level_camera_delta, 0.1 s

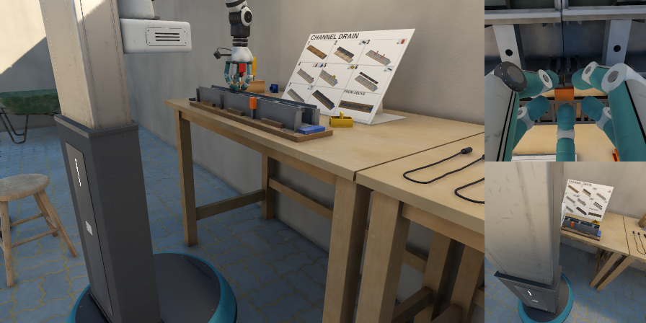R -13 148 1300, -3 100 -1, 39 2 92, 27, tips 0 -24 147, 23 -8 147, 14 19 147, -9 14 147, -23 -8 147. Base. Camera 1100, 0 34 94, 100 1 0

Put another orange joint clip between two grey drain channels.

R500485500500500500501i500500500m500500500r500500500l499500500
